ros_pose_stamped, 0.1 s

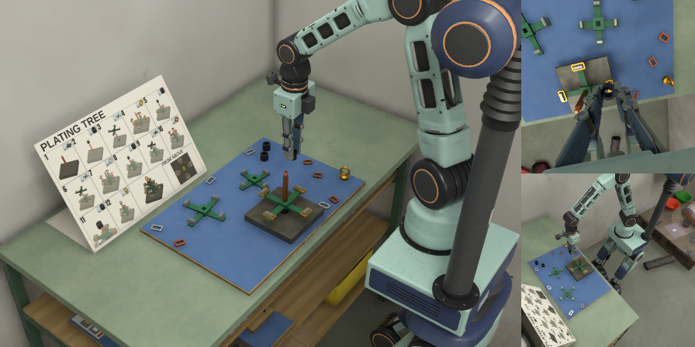R 452 -67 182, 1 -1 -100, 5 -100 1, 21. Base. Camera -315 1052 1156, 48 -62 -61, -79 -61 0
pose: {position: {x: 0.4525, y: -0.0667, z: 0.1819}, orientation: {x: 1.000, y: 0.023, z: 0.003, w: 0.003}}
gripper: {position: 0.0215}
base: {forward: 0.0000, left: 0.0000, turn_left: 0.000}

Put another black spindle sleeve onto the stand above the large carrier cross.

pose: {position: {x: 0.4365, y: -0.0298, z: 0.2049}, orientation: {x: 1.000, y: 0.031, z: 0.001, w: -0.001}}
gripper: {position: 0.0161}
base: {forward: 0.0000, left: -0.0002, turn_left: 0.000}
